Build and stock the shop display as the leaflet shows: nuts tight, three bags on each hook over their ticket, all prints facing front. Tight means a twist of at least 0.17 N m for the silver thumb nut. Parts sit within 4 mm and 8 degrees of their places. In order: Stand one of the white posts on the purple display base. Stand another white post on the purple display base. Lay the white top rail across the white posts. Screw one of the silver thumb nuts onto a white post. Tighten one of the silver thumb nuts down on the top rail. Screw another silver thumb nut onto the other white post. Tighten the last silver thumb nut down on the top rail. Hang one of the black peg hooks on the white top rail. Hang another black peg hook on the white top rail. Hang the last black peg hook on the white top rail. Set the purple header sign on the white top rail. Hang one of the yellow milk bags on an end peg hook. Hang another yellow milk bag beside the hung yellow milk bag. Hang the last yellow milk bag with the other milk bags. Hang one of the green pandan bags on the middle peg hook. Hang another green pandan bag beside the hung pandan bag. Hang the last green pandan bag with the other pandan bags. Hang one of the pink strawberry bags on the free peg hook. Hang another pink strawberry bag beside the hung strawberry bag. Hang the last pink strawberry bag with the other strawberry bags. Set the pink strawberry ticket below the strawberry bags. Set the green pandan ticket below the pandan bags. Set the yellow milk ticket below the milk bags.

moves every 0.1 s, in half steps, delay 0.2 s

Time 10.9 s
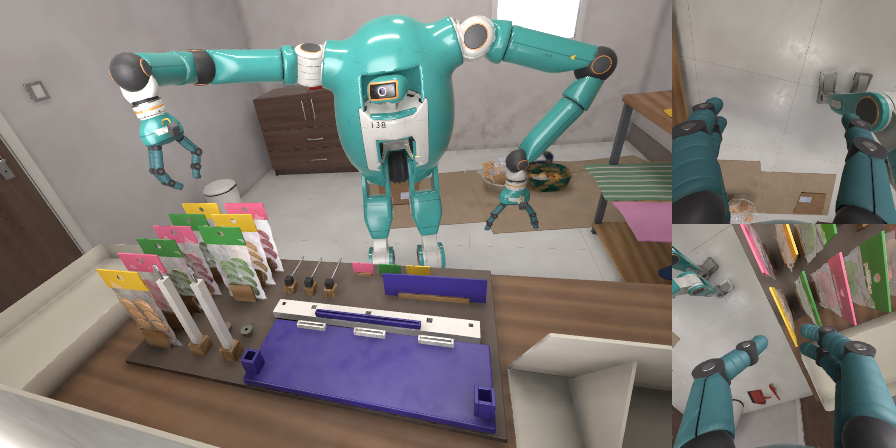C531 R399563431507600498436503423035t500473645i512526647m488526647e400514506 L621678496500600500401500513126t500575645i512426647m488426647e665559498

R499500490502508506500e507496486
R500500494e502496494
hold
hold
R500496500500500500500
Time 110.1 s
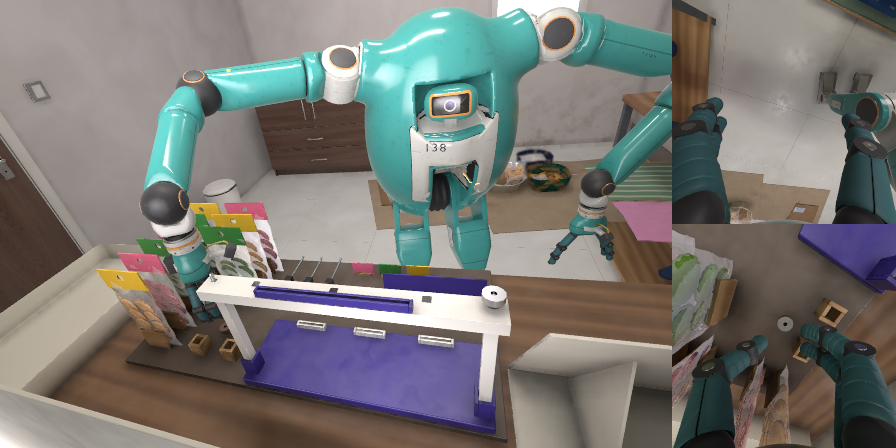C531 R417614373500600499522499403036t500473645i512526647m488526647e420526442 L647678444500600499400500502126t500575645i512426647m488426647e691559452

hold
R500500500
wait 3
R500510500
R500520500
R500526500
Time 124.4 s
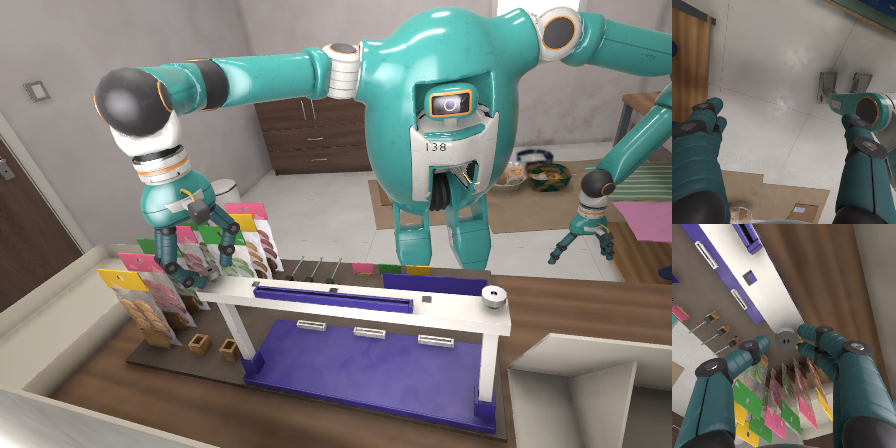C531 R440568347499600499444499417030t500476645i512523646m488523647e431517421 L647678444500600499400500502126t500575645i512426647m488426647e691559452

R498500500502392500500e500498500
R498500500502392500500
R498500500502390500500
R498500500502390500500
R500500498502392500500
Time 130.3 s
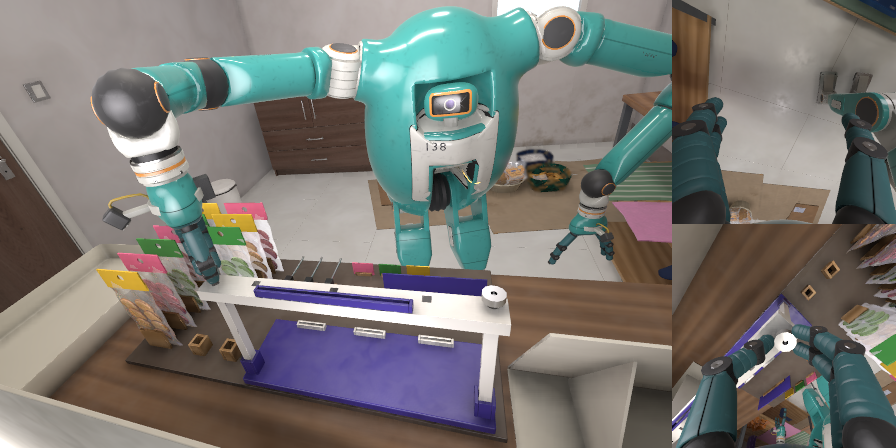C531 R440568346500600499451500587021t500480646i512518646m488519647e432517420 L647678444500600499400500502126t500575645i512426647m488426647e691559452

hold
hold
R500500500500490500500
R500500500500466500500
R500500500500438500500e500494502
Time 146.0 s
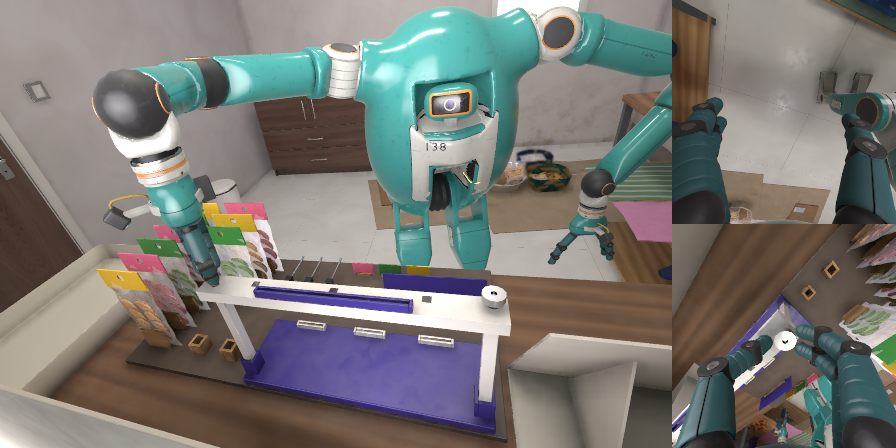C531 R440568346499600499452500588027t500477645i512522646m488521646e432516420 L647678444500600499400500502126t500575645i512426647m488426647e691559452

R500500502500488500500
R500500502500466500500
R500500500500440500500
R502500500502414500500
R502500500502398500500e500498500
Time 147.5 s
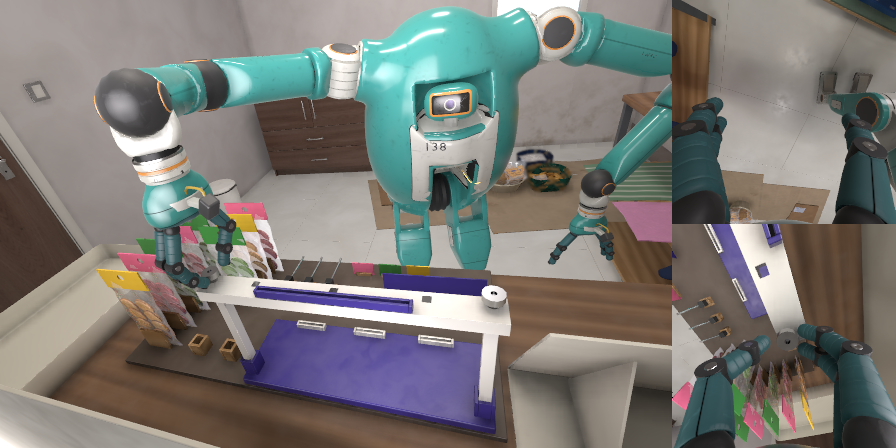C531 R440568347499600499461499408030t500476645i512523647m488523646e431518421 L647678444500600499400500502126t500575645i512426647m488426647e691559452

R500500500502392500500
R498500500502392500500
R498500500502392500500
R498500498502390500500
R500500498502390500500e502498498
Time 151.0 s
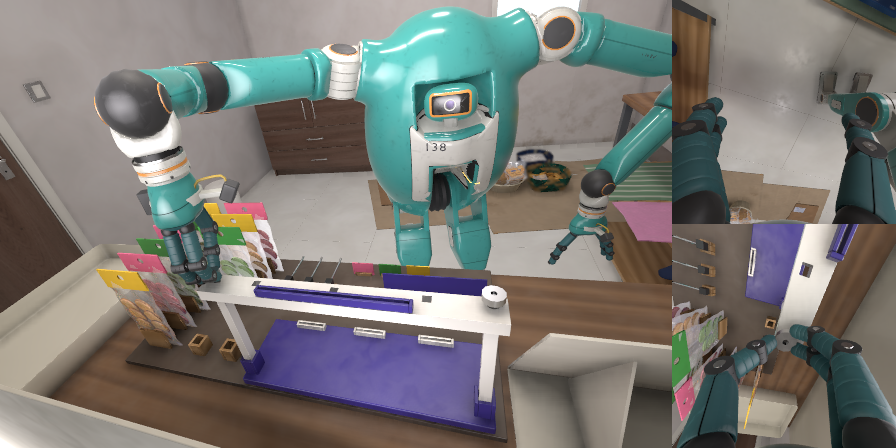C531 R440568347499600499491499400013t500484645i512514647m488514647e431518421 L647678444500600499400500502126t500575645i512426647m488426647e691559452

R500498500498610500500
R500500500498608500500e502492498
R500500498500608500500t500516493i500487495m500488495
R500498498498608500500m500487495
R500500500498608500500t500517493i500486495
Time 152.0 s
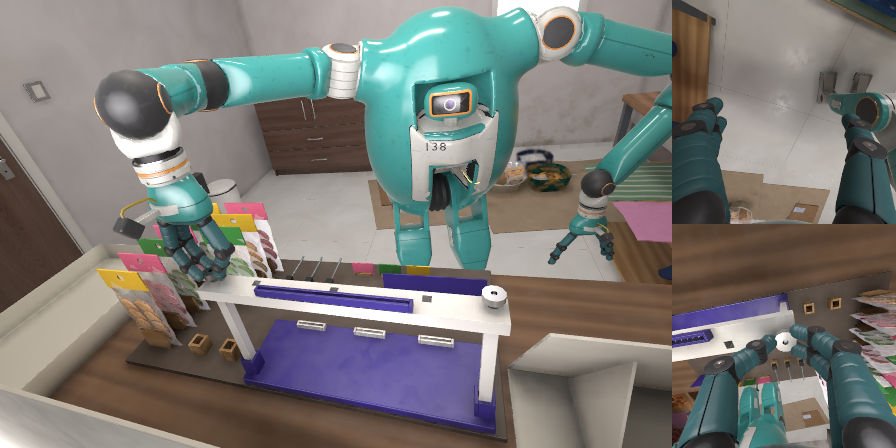C531 R440568346499600499420500560013t500484645i512514647m488514647e432517421 L647678444500600499400500502126t500575645i512426647m488426647e691559452

R498498500500556500500t500513495i500489496m500490496
R500500500500526500500t500512495i500490496
hold
R500498500500500500500
hold
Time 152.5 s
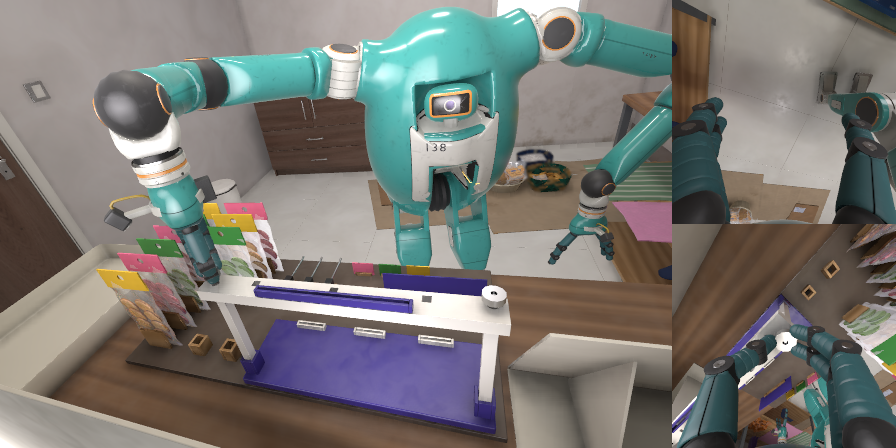C531 R440568346499600499452501588013t500484646i512514647m488514646e432517421 L647678444500600499400500502126t500575645i512426647m488426647e691559452

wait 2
Rt500507497i500494498m500495498
Rt500501500i500499500m500499500
Rt500499500i500501500m500501500
Rt500498500i500503500m500503500
Rt500497500i500504500m500504500
Rt500494500i500507500m500507500
Ri500507500
Ri500504500
hold
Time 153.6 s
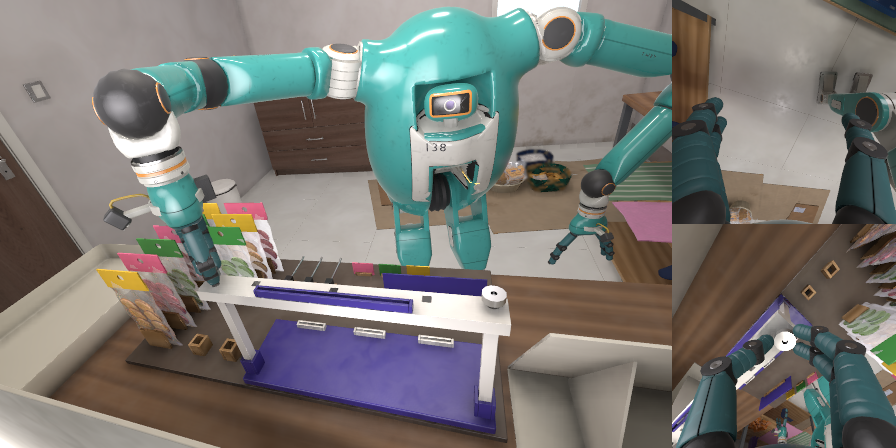C531 R440568346499600499452500588025t500478646i512520647m488520647e432517421 L647678444500600499400500502126t500575645i512426647m488426647e691559452

hold
R500502500500490500500
R500502500500468500500
R500500502502440500500
R502498502502416500500
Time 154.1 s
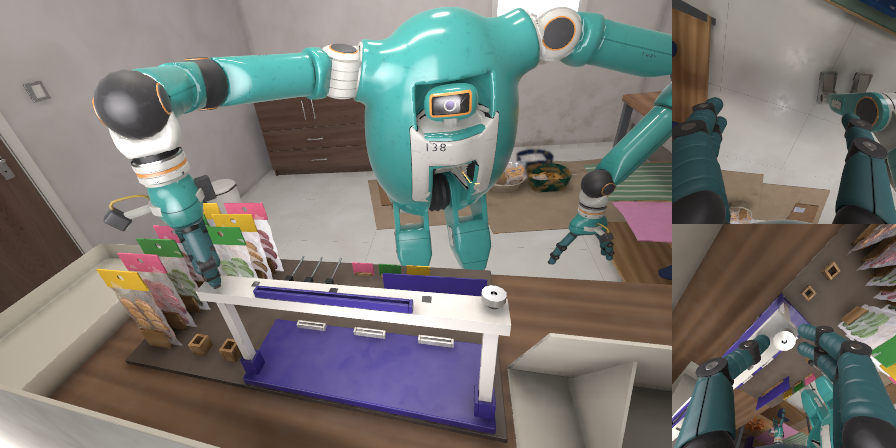C531 R440568346499600499443500582030t500475646i512523647m488523647e432517421 L647678444500600499400500502126t500575645i512426647m488426647e691559452

R502500500500400500500e500496502
R500500500500396500500
R500498502502396500500
R500502502502394500500
R500500500500394500500
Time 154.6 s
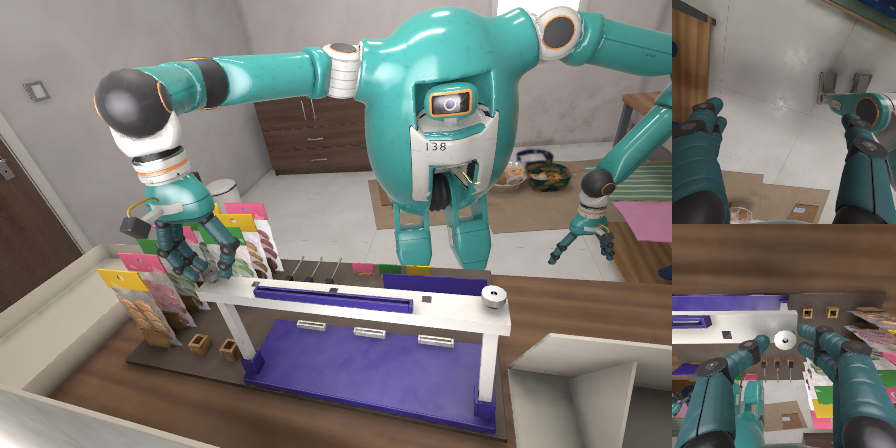C531 R440568347499600499401499517030t500475646i512523647m488523647e432517421 L647678444500600499400500502126t500575645i512426647m488426647e691559452

R498500502502396500500
R500500502502396500500e500496502
R500500502502394500500
R498500500500394500500
R498502500502394500500
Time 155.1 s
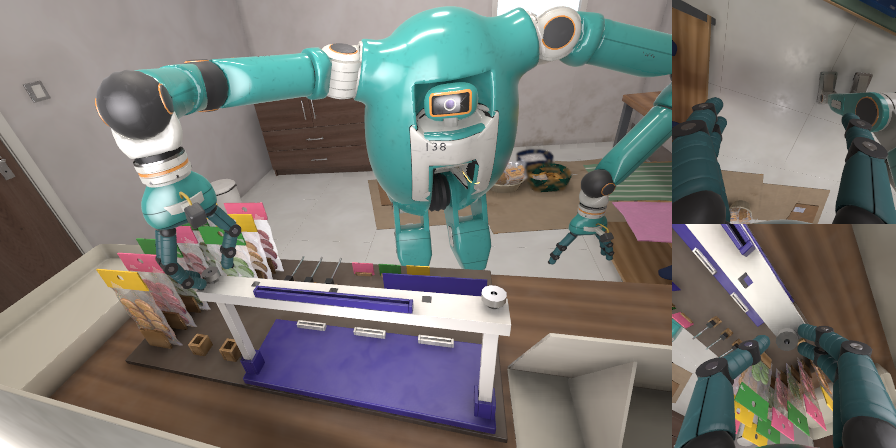C531 R440568347499600499439499421030t500475646i512523647m488523647e432517421 L647678444500600499400500502126t500575645i512426647m488426647e691559452

R500500500502394500500
R500500500502396500500
R498500500502396500500e500498502
R498500500502394500500
R498500500500394500500
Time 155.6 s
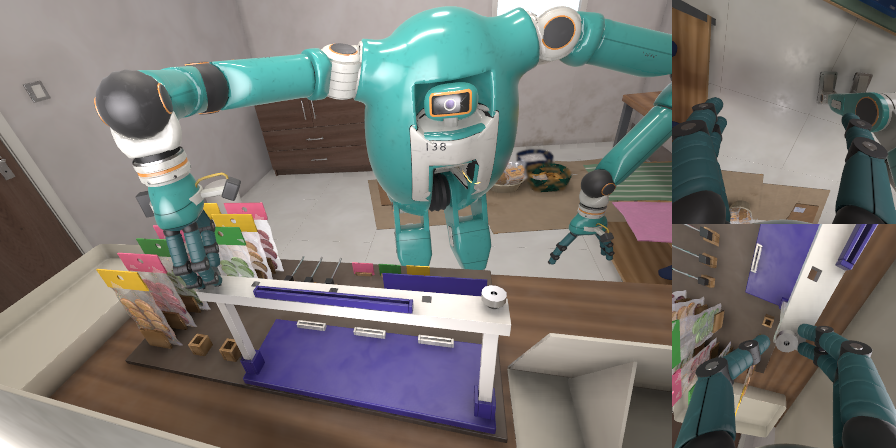C531 R440569347499600499531499405030t500475646i512523647m488523647e431518421 L647678444500600499400500502126t500575645i512426647m488426647e691559452

R498500500500396500500
R498500500502396500500
R500500498502394500500e502498496
R500500496502404500500
R500500498502422500500
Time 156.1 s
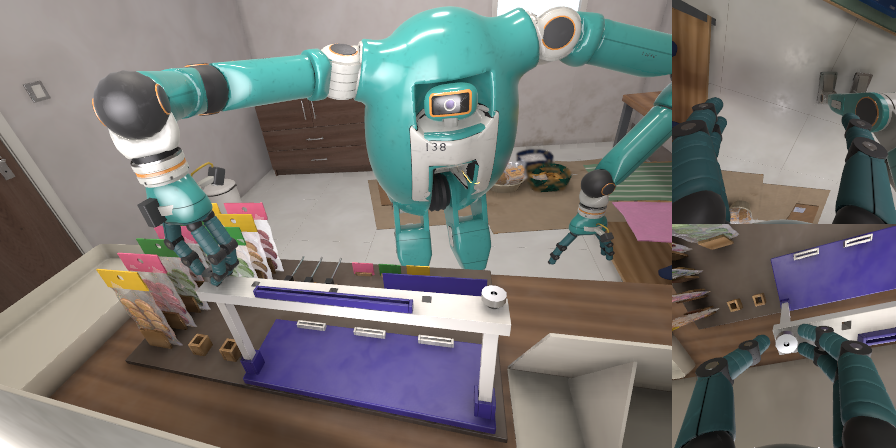C531 R439569347500600499596500473030t500475646i512523647m488523647e431519421 L647678444500600499400500502126t500575645i512426647m488426647e691559452

R500500500500446500500
R500500500500474500500
hold
hold
hold
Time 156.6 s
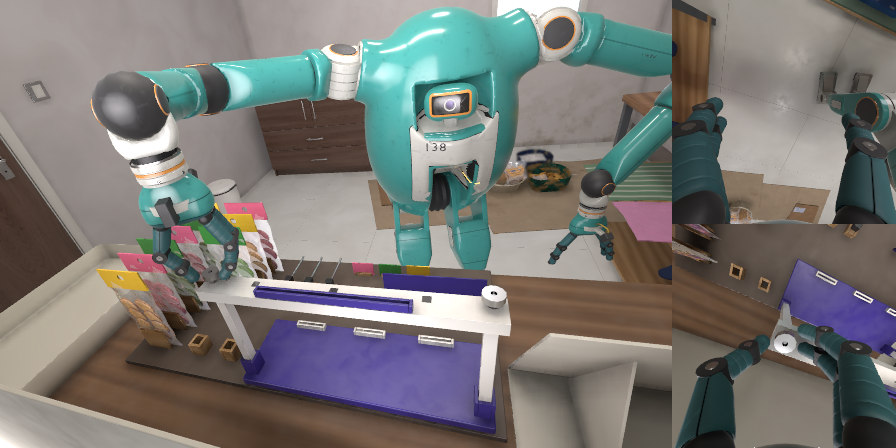C531 R439569347500600499599500515030t500475646i512523647m488523647e432519421 L647678444500600499400500502126t500575645i512426647m488426647e691559452

hold
hold
R500502500
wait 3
R498500498t500506500i500494500m500494500
hold
R498500498t500506500i500494500m500494500
R500500498500504500500t500506499i500494499m500494499
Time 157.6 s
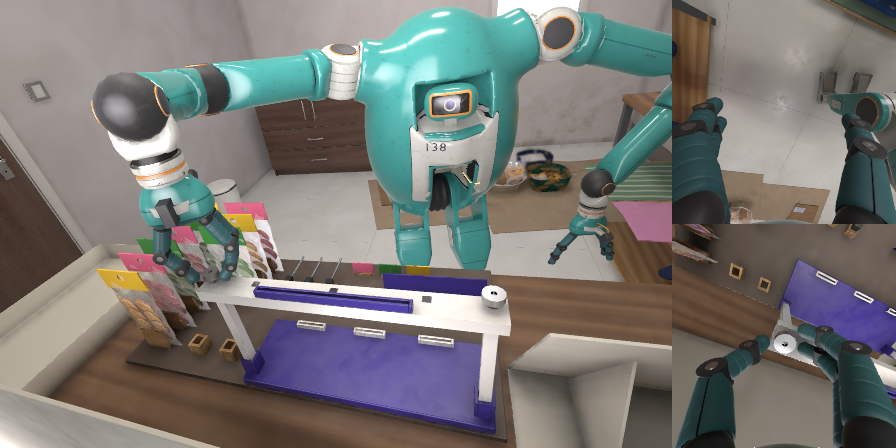C531 R439569346500600499599500514026t500478646i512521647m488521647e432519420 L647678444500600499400500502126t500575645i512426647m488426647e691559452

R500500500500522500500t500506499i500494499m500499499
R500500500500546500500t500502499i500499499m500498499
R500500500498576500500t500511496i500492497m500491497
R500500500498600500500t500520491i500486494m500482494e500492504
R500500502498608500500
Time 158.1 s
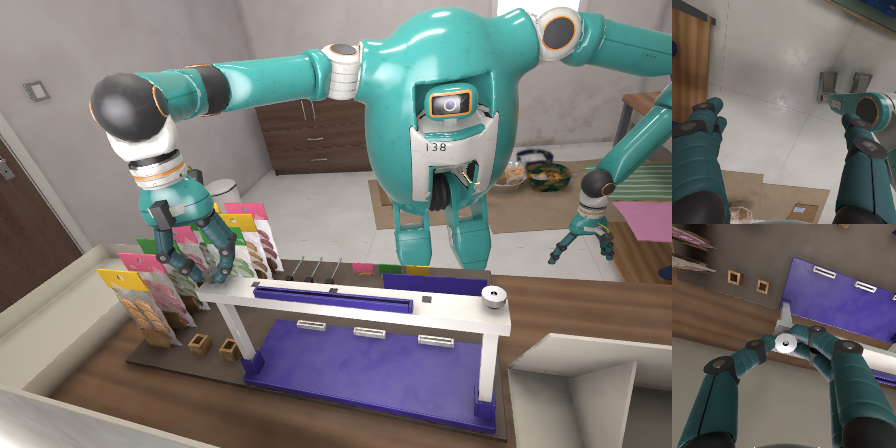C531 R439569346500600499599500490017t500483646i512516647m488518647e432520420 L647678444500600499400500502126t500575645i512426647m488426647e691559452

R500498502500606500500t500520490i500485494m500484493
R500500502500588500500t500521489i500483493m500482492
R500498502500568500500t500523488i500482492m500481491
R500498502500556500500
R500498500500554500500t500523488m500480491
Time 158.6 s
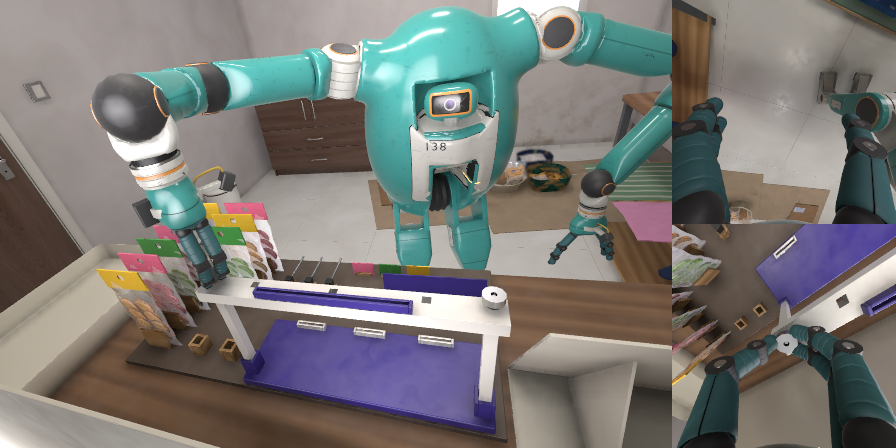C531 R439569346500600499555500416012t500485645i512514646m488516646e432519421 L647678444500600499400500502126t500575645i512426647m488426647e691559452

R500498500500554500500t500524487i500481492
R500498502500554500500e500492502
R500498502498552500500m500479491
R500498500498552502500
R500498500500554502500
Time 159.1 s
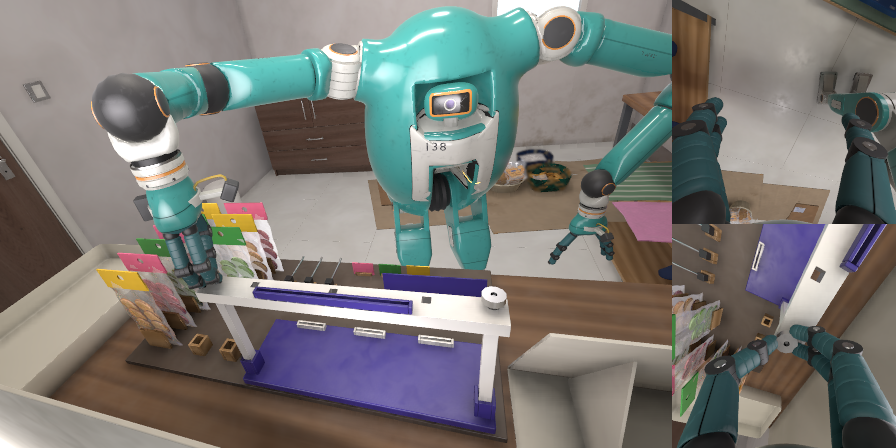C531 R440569347500600500507500400012t500485645i512514646m488515646e432518421 L647678444500600499400500502126t500575645i512426647m488426647e691559452

R500498500500554500500
R498498500500554500500
R498498502500554500500
R500498502500554500500
R498498502498554500500
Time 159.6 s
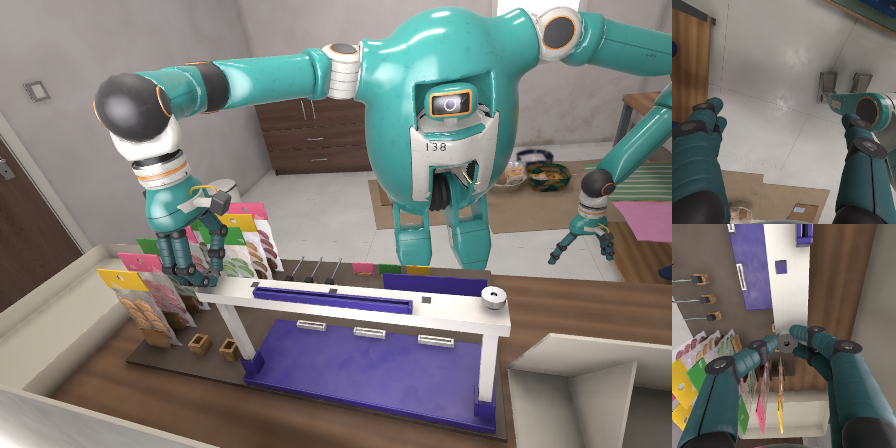C531 R440569347499600499463499407012t500485645i512514646m488515646e432518421 L647678444500600499400500502126t500575645i512426647m488426647e691559452

R498498500498554500500
R498498502500552500500e500492502
R498498502500540500500
R498498502500526500500
R498498502500520500500
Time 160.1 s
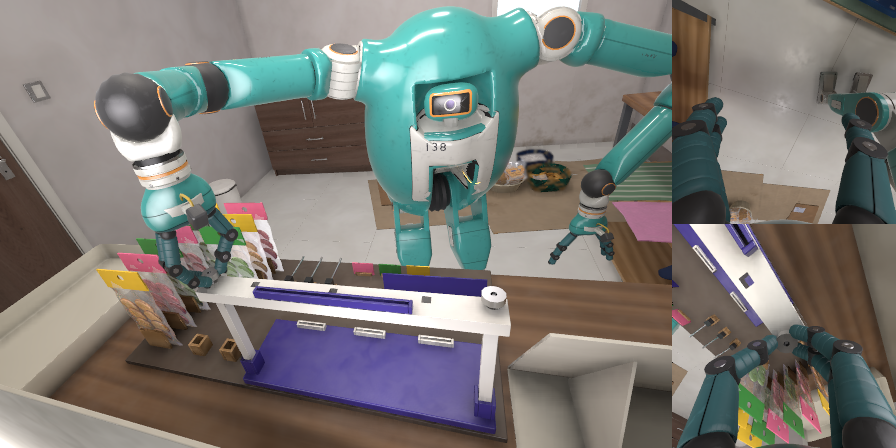C531 R440569347500600499421499438012t500485645i512514646m488515646e432518421 L647678444500600500400500502126t500575645i512426647m488426647e691559452

R498498502500520500500
R500500500500496500500
hold
hold
hold
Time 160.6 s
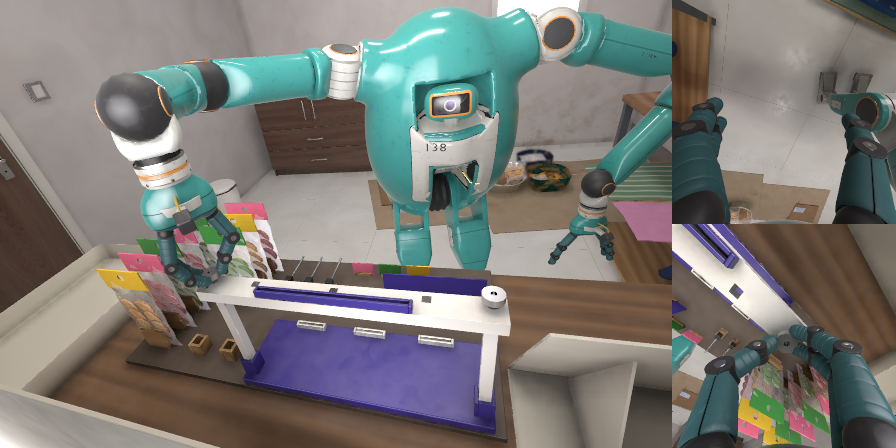C531 R440569346500600499417499445012t500485645i512514646m488515646e432518421 L647678444500600499400500502126t500575645i512426647m488426647e691559452

hold
Rt500519491i500486494m500484493
Rt500507497i500495498m500494498
Rt500499500i500501500m500501500
Rt500498500i500502500m500502500
Rt500497500i500503500m500503500
Rt500497500i500504500m500504500
Rt500491500i500510500m500509500
Rm500507500
Rt500495500i500506500m500504500
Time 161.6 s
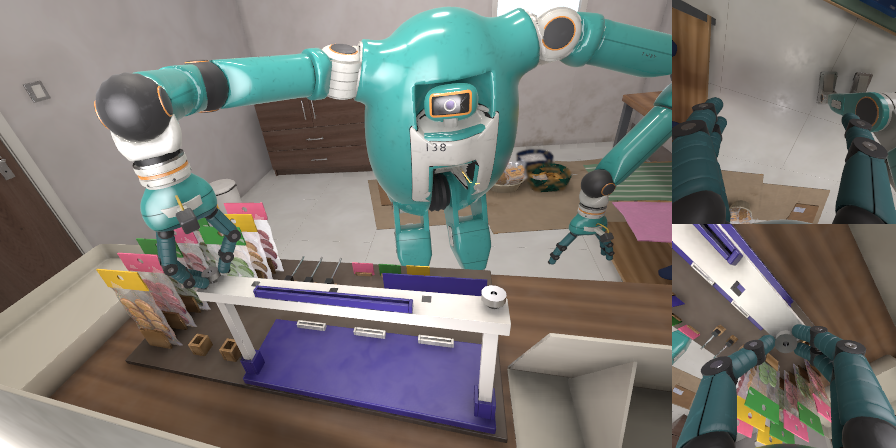C531 R440569347500600499417499444019t500481645i512517646m488519646e432518421 L647678444500600499400500502126t500575645i512426647m488426647e691559452

Rt500498500
R500498500
hold
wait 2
R500482500
R502468502500498500500t500504500i500496500m500496500
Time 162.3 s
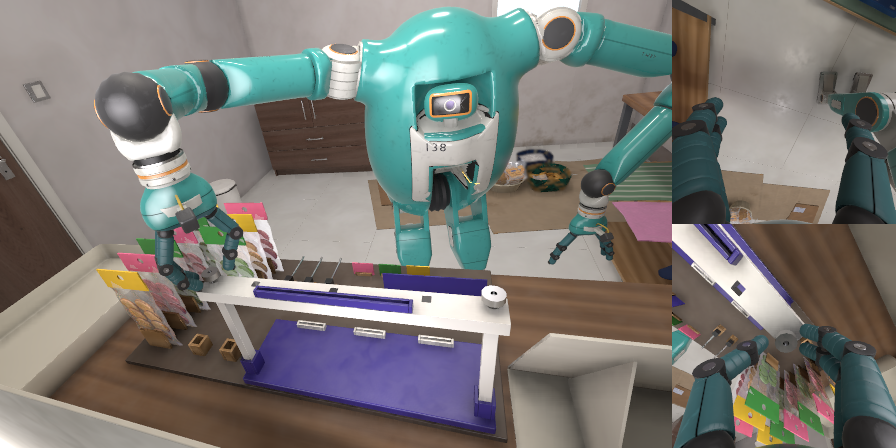C531 R440569347500600499417499444034t500474645i512525646m488525646e432518421 L647678444500600499400500502126t500575645i512426647m488426647e691559452

R507468511498488502500m500495500
R515482519498476504500t500504500i500496500
R520500523498468506500i500499500m500499500
R522514526498464506500t500509497i500494498m500494498
R522520528498462506500t500502500i500499500m500498500
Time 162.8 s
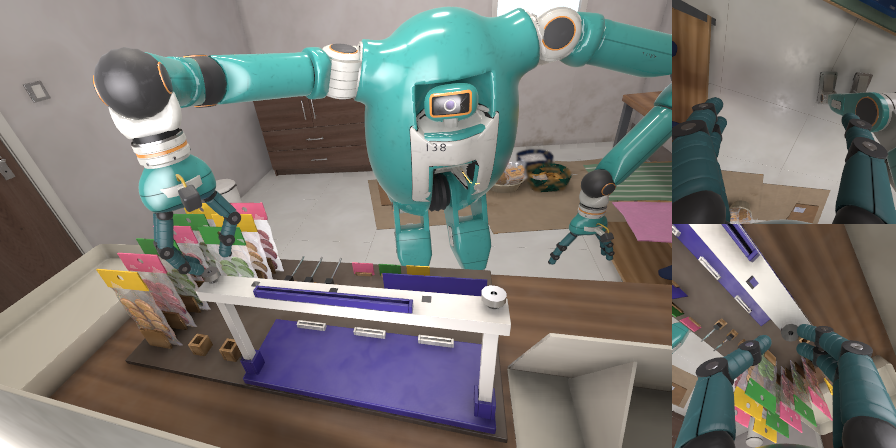C531 R442563349498600497424497435026t500478645i512521646m488521646e430515424 L647678444500600499400500502126t500575645i512426647m488426647e691559452

R522520530498462506500t500507498i500494499m500494499
R522520530498464506500t500499501i500501501m500500501
R524522528498464506500t500497501m500502501
R522524528500462506500
R522524528500462504500
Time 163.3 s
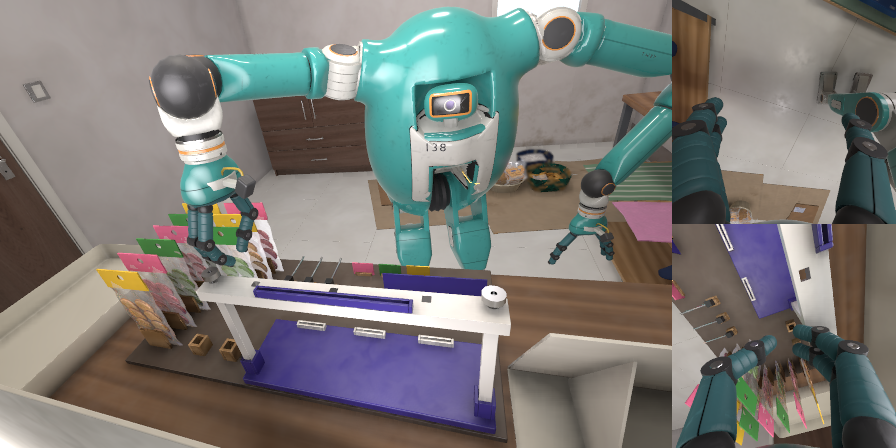C531 R448569357493599493451490413017t500483644i512518646m488517646e426515431 L647678444500600499400500502126t500575645i512426647m488426647e691559452

R522524528498464504500
R522524530498464506500
R522526530498462506500e493492522
R522528528498462506500
R522530528498464506500
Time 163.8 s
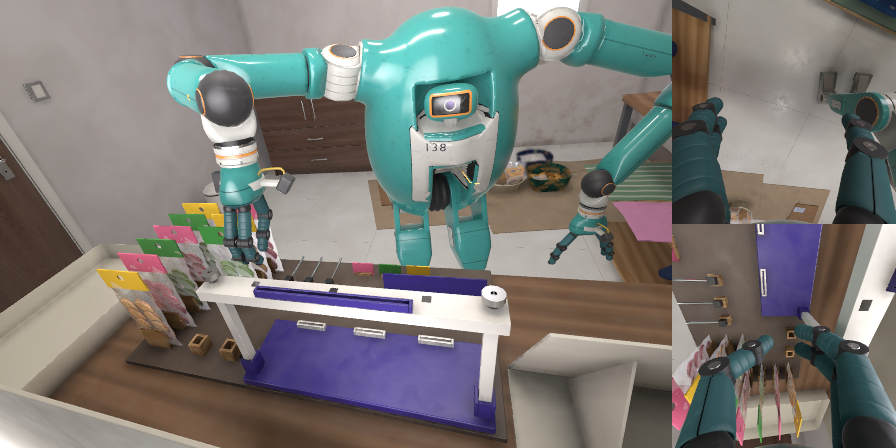C531 R453575364490599488481487403022t500480645i512519646m488519647e424515436 L647678444500600499400500502126t500575645i512426647m488426647e691559452

R522530528498464504500
R522532528498464504500
R522532530498462506500
R522534530498462506500
R522536528496464506500
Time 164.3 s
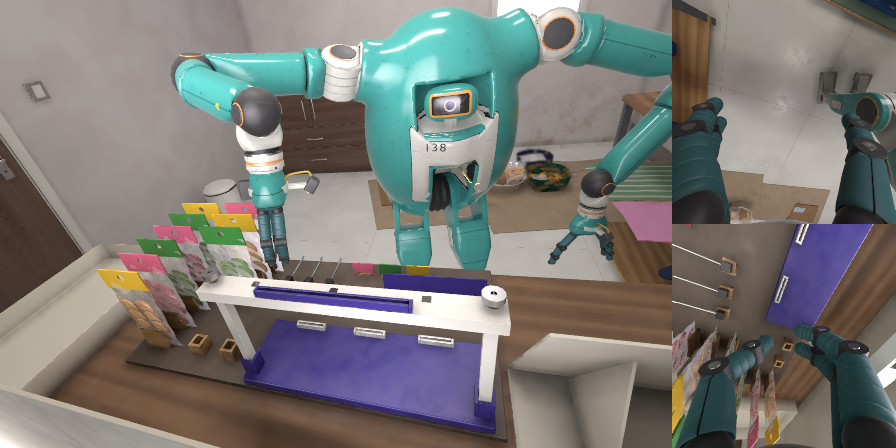C531 R459583371490598482516484403022t500480645i512519646m488519647e422515441 L647678444500600499400500502126t500575645i512426647m488426647e691559452

R522536528496464506500
R522536530498462506500
R522538530498462506500
R522542532498464506500
R524550538498464506500
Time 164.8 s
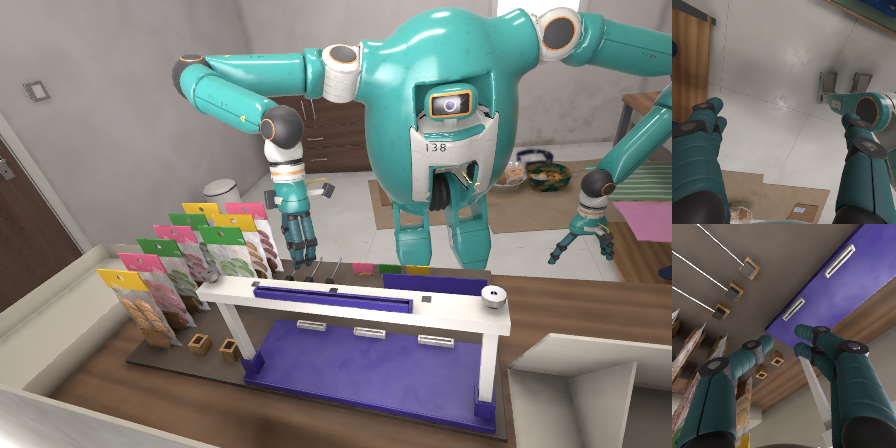C531 R465592379491597476550483415022t500480645i512519646m488519647e420516444 L647678444500600499400500502126t500575645i512426647m488426647e691559452

R525558542498466504500
R523560544498476504500
R517556541500486502500
R512544531500494500500
R507530520
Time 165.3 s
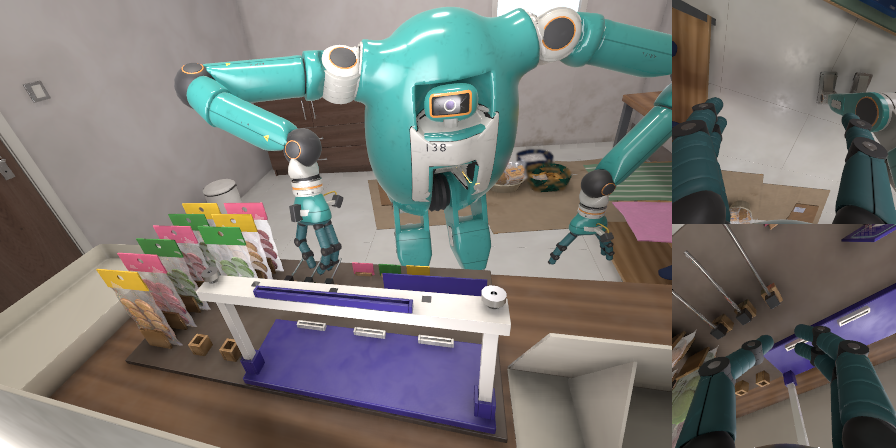C531 R472608390494595471575485435022t500480645i512519646m488519647e419522445 L647678444500600499400500502126t500575645i512426647m488426647e691559452

R503514510500500500500
hold
R500500500
hold
R500502500
R500508496
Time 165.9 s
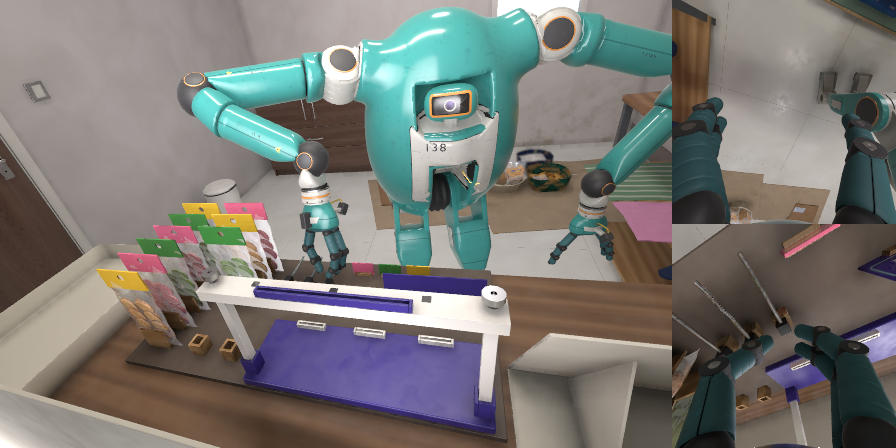C531 R473614393495595471576485437022t500480645i512519646m488519647e419525445 L647678444500600499400500502126t500575645i512426647m488426647e691559452

R498516494
R496522494500498502500
R496524494e505512486
R498522494498500502500
R498516494
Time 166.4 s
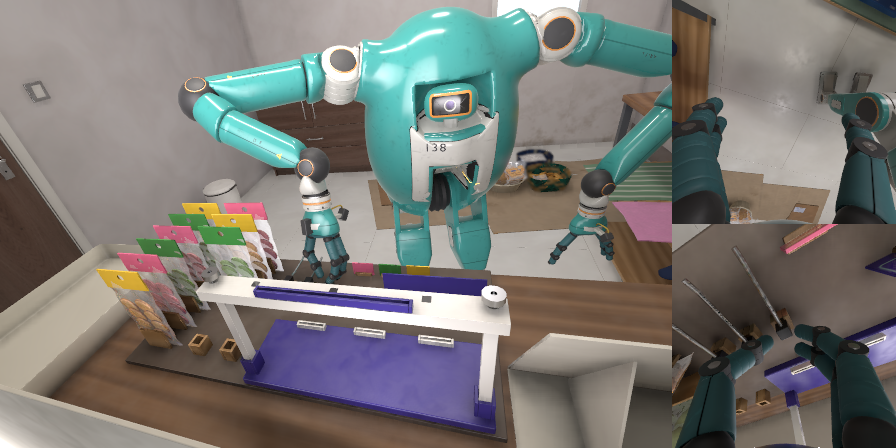C531 R473618392494595471576486437022t500480645i512519646m488519647e419527443 L647678444500600499400500502126t500575645i512426647m488426647e691559452

R498510498
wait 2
Rt500503500i500497500m500495500
Rt500504501i500496501
Rt500504500i500496500m500494499
Rt500505500i500495500m500494500
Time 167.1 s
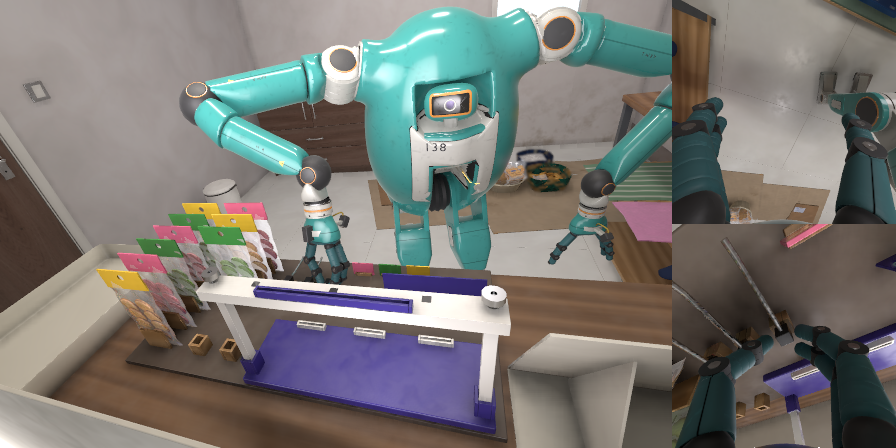C531 R472620391493595470576485437020t500481645i512519646m488518647e420529442 L647678444500600499400500502126t500575645i512426647m488426647e691559452

Rt500505500i500494500m500495500
Rt500505500m500495500
Rt500499500i500499500m500495500
Rt500499500i500500499m500495500
Rm500495500
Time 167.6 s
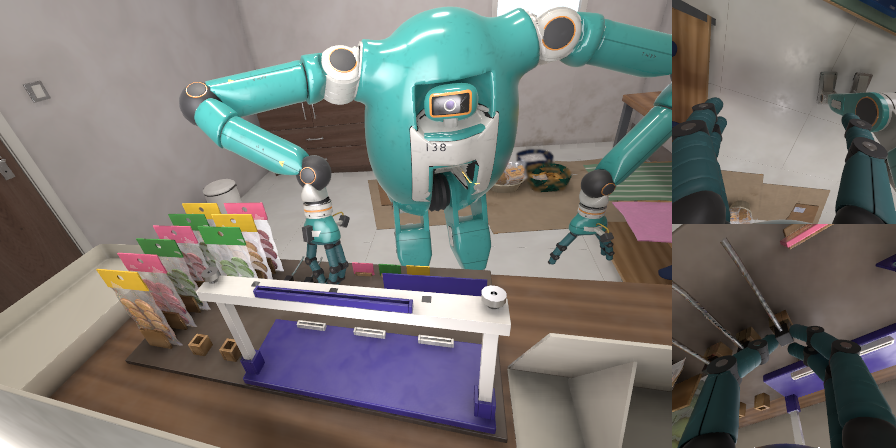C531 R472620391493595470576485437009t500486646i512514648m488510647e420529442 L647678444500600499400500502126t500575645i512426647m488426647e691559452

Rt500506498i500495499m500498499
Rt500514494i500489496m500494496
Rt500520491i500484494m500490494
Ri500482492m500490494
Ri500481492m500493496
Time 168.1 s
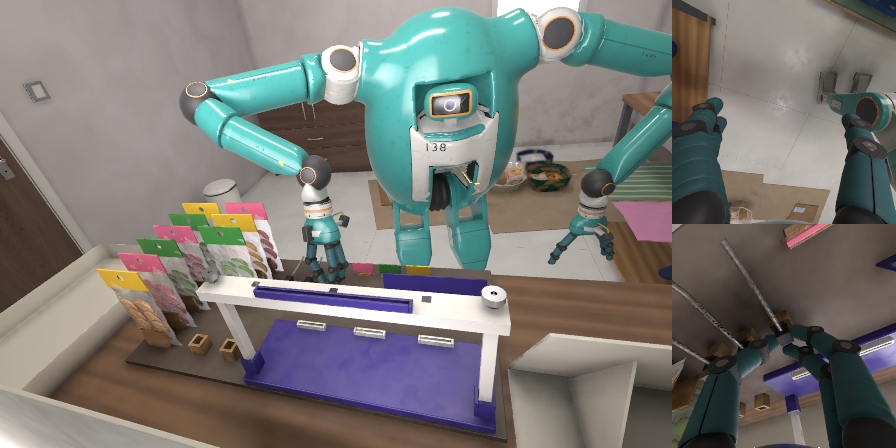C531 R472620391493595470576485437003t500488645i512514647m488504645e420529442 L647678444500600499400500502126t500575645i512426647m488426647e691559452

Rt500514494i500482493m500497499
Rt500511495i500484494m500499500
hold
R500498500
R500484500
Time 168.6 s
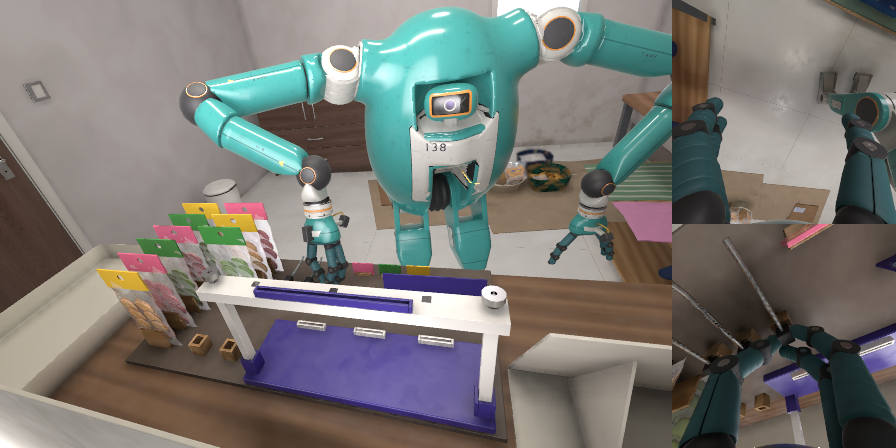C531 R472620391493595470576485437001t500489645i512514647m488502644e420529442 L647678444500600499400500502126t500575645i512426647m488426647e691559452

R500468498
R501454492
R503444482
R514434465500500498500
R526428448498500498500
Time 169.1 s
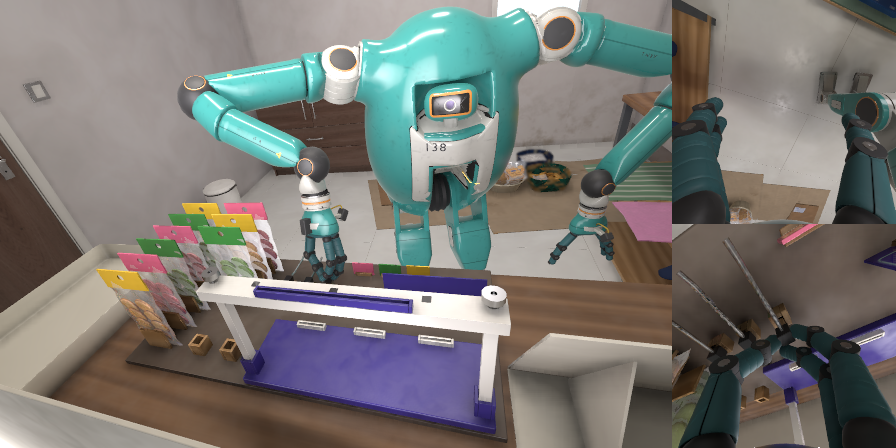C531 R472613390493595470576485437002t500489645i512514647m488502644e420524443 L647678444500600499400500502126t500575645i512426647m488426647e691559452

R538430434496500496500
R545436429496500496500
R549440427496500496500
R549440427496500494500i500483493m500499500e528496442
R549438427496500494500
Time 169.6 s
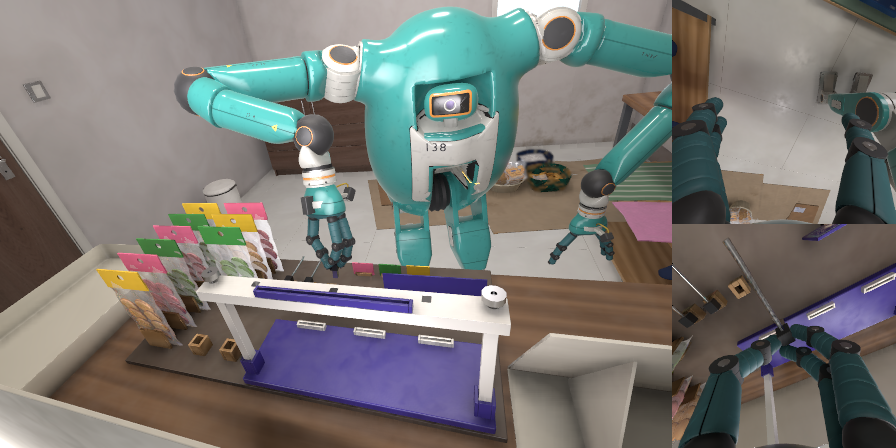C531 R482594375496595468576481438002t500489645i512514647m488502644e424522432 L647678444500600499400500502126t500575645i512426647m488426647e691559452

R549438427494500496500
R549438427494500496500
R549440429494500494500
R549438427494500494500
R547440429496500496500
